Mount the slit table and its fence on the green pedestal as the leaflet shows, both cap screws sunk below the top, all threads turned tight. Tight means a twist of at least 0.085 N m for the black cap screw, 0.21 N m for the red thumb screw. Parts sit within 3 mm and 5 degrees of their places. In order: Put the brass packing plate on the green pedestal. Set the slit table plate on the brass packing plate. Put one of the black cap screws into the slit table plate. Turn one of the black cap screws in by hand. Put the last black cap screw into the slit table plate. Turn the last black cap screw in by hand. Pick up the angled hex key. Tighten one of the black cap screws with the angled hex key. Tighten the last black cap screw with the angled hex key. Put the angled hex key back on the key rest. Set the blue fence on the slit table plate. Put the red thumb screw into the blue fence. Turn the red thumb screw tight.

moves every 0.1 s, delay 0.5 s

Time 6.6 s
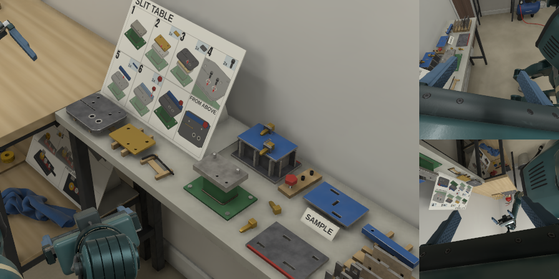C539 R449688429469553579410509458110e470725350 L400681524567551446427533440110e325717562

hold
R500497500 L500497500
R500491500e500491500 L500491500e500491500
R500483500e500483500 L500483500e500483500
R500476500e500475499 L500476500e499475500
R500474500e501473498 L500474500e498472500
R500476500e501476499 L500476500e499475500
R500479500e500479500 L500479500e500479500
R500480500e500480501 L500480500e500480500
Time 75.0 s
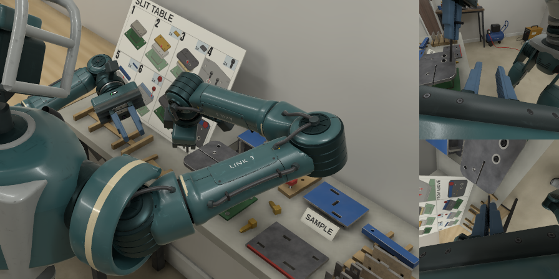C539 R486725526497591541509541409004e540663451 L456729536541523412410523464026e373732544

R520504502486460493500
R518503502488466495500
R513502501491476497500
R508501501495486498500
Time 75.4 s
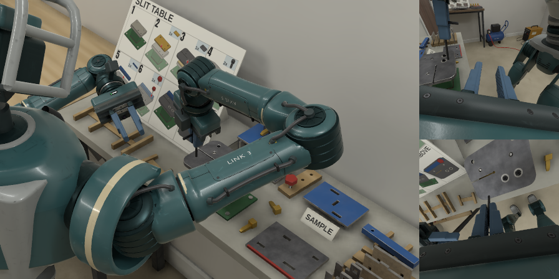C539 R492726526497597523567519428004e538661455 L456729536541523412410523464026e373732544

hold
R501500500500498500500
hold
hold
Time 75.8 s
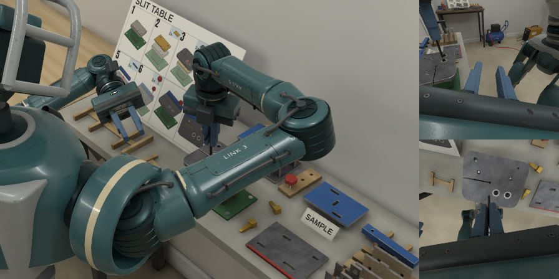C539 R500727527499600503596502471004e536663460 L456729536541523412410523464026e373732544

R501505497500506500500
R502510495500510500500
R502508496500508500500
hold
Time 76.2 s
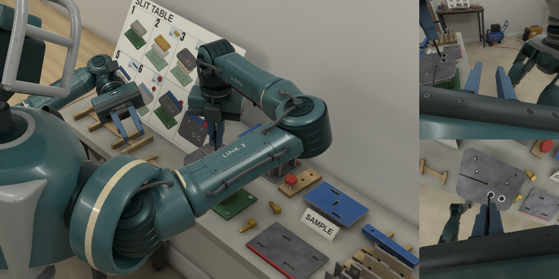C539 R502727527500600500598500479004e536663460 L456729536541523412410523464026e373732544

hold
hold
R500500500
R500501500499500500500
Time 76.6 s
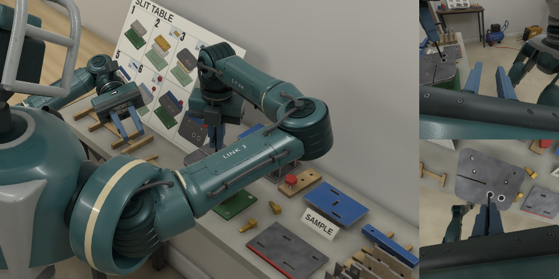C539 R502730526500600500596500471004e536664459 L456729536541523412410523464026e373732544

R500503500
R500505500
R500506500
R500506500
R500506500
R500506500
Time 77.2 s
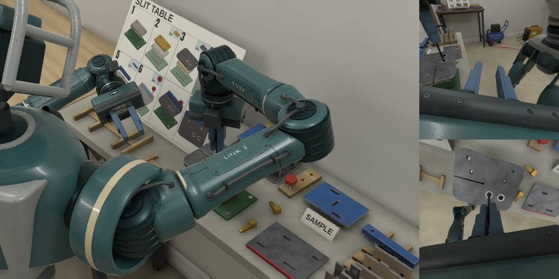C539 R502730526500600500595500470004e536664460 L456729536541523412410523464026e373732544

R500500500
hold
hold
hold
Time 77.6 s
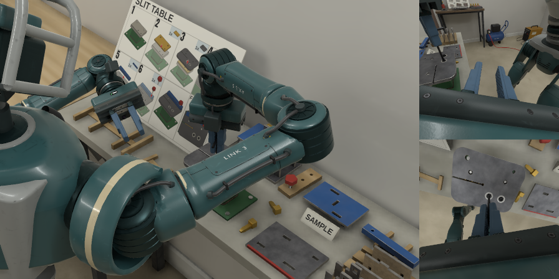C539 R502733526500600500595500470004e536665460 L456729536541523412410523464026e373732544

hold
hold
R500501500
R500501500501501500500
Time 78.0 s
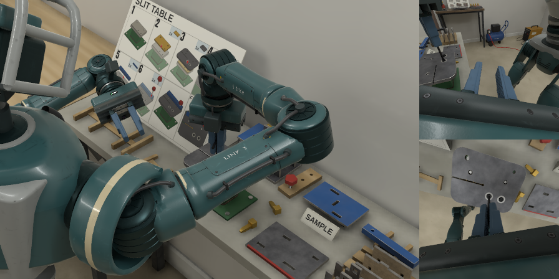C539 R502733526500600500595500470004e536665460 L456729536541523412410523464026e373732544

R500501500501505500500
R500501501500513500500
R500501501500531500500
R499502501500548500500
R499502501501557500500e498494501
R500502501501558501500
R500502501501559501500
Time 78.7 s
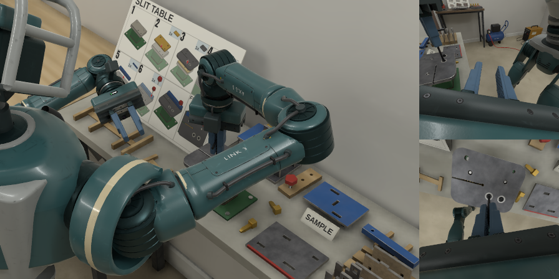C539 R502733526500600500594500465004e536665460 L456729536541523412410523464026e373732544

R500502502500559501500
R500502502500559501500e497493502
R500502502501559500500
R500502502501559500500
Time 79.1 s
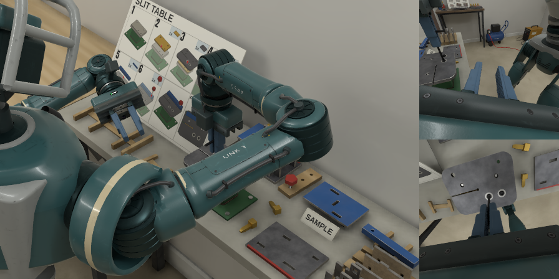C539 R502733526501600500551500414004e536663460 L456729536541523412410523464026e373732544

R500502502501559500500
R501502502501558501500
R501502501501559501500e497491500
R501502501501559500500
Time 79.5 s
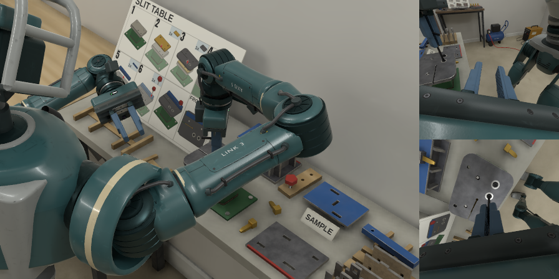C539 R502733526500600499469499405004e535661461 L456729536541523412410523464026e373732544

R501502501501559500500
R501502501501559500500
R501502501501557500500
R501502501501543500500
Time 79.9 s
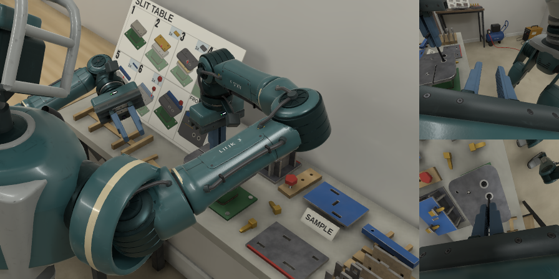C539 R502733526500600499408500460004e534659461 L456729536541523412410523464026e373732544

R501502501501529500500
R501502501501521500500
R501502501500520500500
R501502501500520500500e497495501
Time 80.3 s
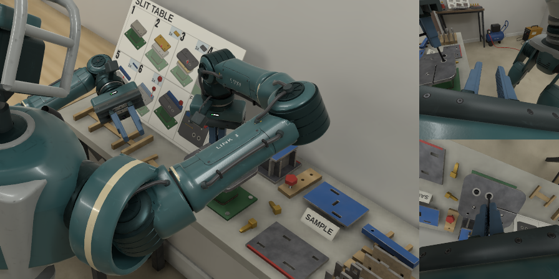C539 R502733526500600500410500543004e533656461 L456729536541523412410523464026e373732544

R501502501501522500500
R501502500501535500500
R501502500501549500500
R500502500500557500500
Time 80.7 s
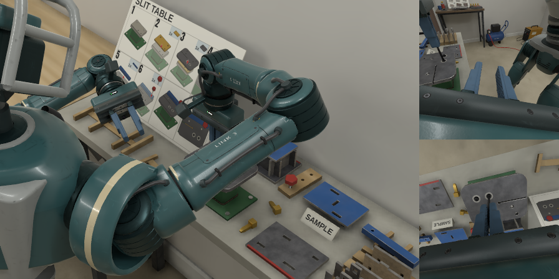C539 R503733526500600500435500576004e532655461 L456729536541523412410523464026e373732544

R500502500500558500500e493488503
R500502500500558500500
R500502500501555500500
R500502500501536500500
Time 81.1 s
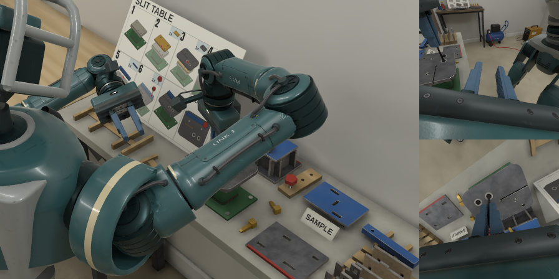C539 R503733526499600500474500596004e531652461 L456729536541523412410523464026e373732544

hold
hold
R500502501500500500500
R500501501500499500500
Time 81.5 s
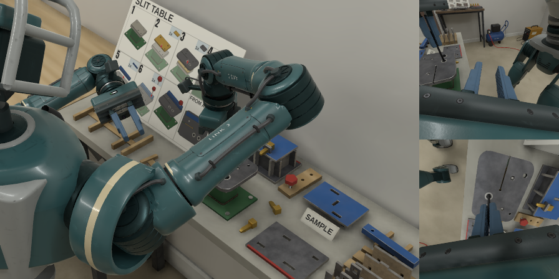C539 R503733526500600500554500584004e528647462 L456729536541523412410523464026e373731544

R500497500500495500500
R500493500501488500500
R500493500501469500500
R501497501500451499500
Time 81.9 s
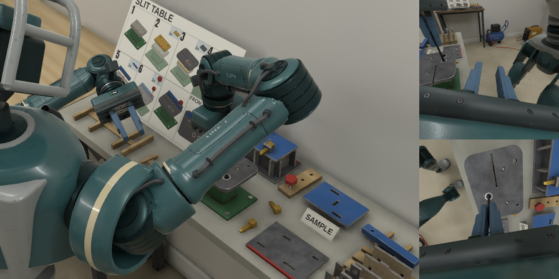C539 R503733526500600500570500571004e528646462 L456729536541523412410523464026e373731544

R501500501499441499500
R500500501499440499500e504509500
R500500501500439499500
R500500501500439499500
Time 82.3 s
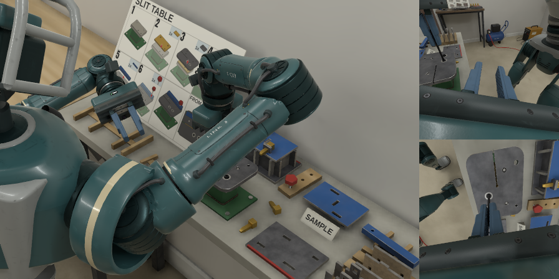C539 R503731526500600501560499580004e529647461 L456729536541523412410523464026e373732544

R499500501500439499500
R499500501500440499500e503507500
R499500500500439500500
R499500500499439500500
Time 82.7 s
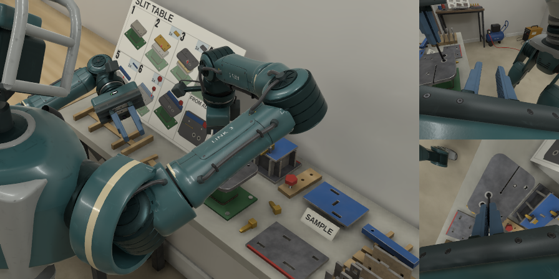C539 R503731526500600500481500598004e531651461 L456729536541523412410522464026e373732544

R500500500500439499500
R499501500500439499500e502506500
R499500499500439499500
R499500500500439499500
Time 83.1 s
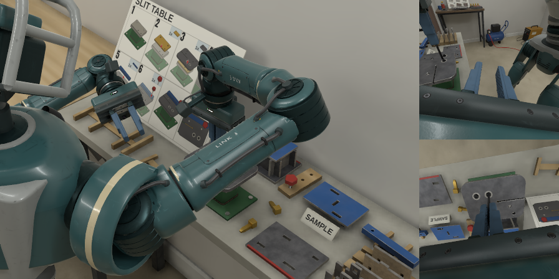C539 R502731526500600501412500547004e533655460 L456729536541523412410523464026e373732544

R500500500500439499500e502506500
R499500499499439499500
R499500499499439499500
R500500499499439499500
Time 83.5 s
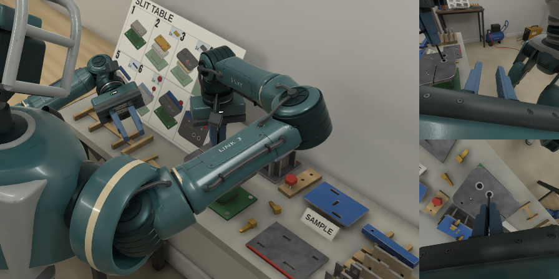C539 R502731526500600501407500462004e534659460 L456729536541523412410523464026e373732544

R501500499500438500500e502504499
R500500499500439500500
R500500499500439499500
R501501499499439499500
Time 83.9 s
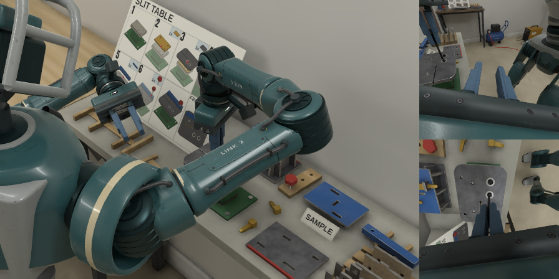C539 R502731526500600501471501404004e535662460 L456729536541523412410523464026e373732544

R501500500499440499500e501505500
R501500500500444499500
R501500500500463499500
hold
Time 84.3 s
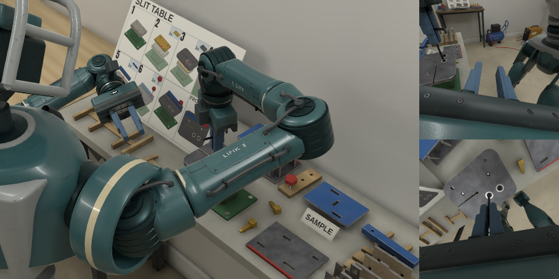C539 R502731526500600501556501417004e536664460 L456729536541523412410523464026e373731544

R500500500
R500500500500500500500
hold
R500500500
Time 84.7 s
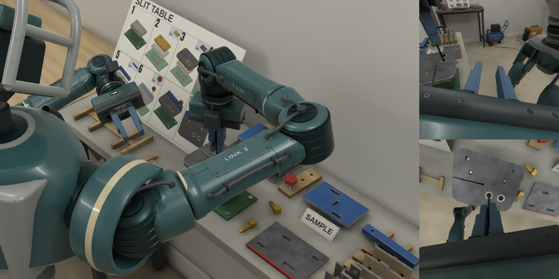C539 R502731526500600501599500484004e537666459 L456729536541523412410523464026e373732544

hold
R499501500
R499503500500500501500
R500505500
R501506500
R500504500500505500500
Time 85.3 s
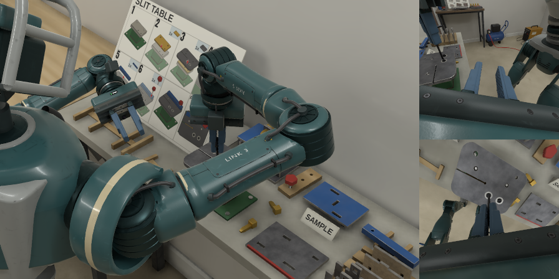C539 R502731526500600500599500490004e537666459 L456729536541523412410523464026e373732544

R500503500500514500500e499497501
R499501501500532500500
R499501501500549501500
R499501501500558501500
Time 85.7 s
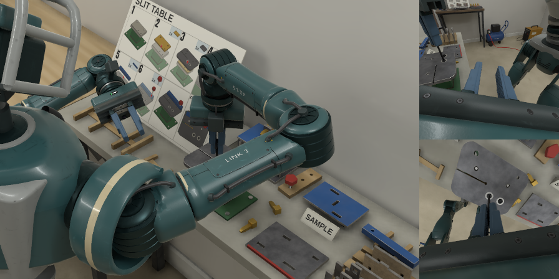C539 R502732526500600500599500490004e537667459 L456729536541523412410523464026e373732544

R499501501500560501500e498494501
R499501501500561501500
R499501501500561501500
R499501501500561501500
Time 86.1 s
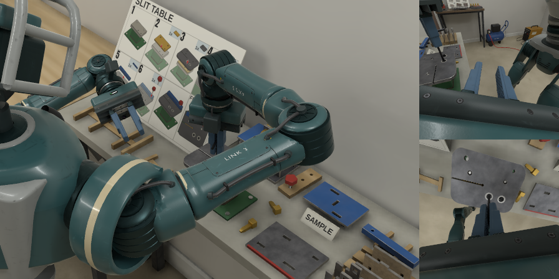C539 R502733526500600500586500449004e537666460 L456729536541523412410523464026e373731544

R499501501500560501500e497493502
R500501501500560500500
R500501501501561500500
R500501501501560501500
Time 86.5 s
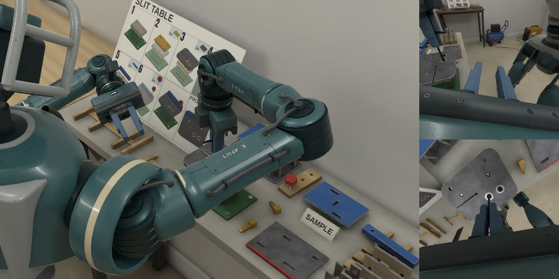C539 R502733526500600500515500401004e536664460 L456729536541523412410523464026e373732544

R500501501501561501500e498493500
R500501501500561501500
R501501501500561501500
R501501501500560501500
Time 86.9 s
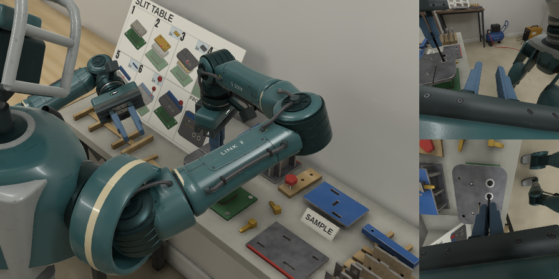C539 R502733526500600500434500425004e535661461 L456729536541523412410523464026e373732544

R501501501500560500500e496491501
R500501501500560500500
R500501500501561500500
R501501500501560500500
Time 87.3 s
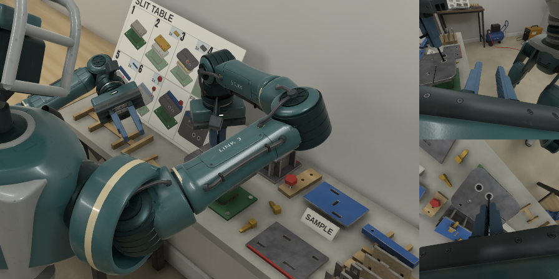C539 R502733526500600500400500504004e534659461 L456729536541523412410523464026e373731544

R501501500501561501500e495490501
R500501500500560501500
R500502500500561500500
R499502500500560500500
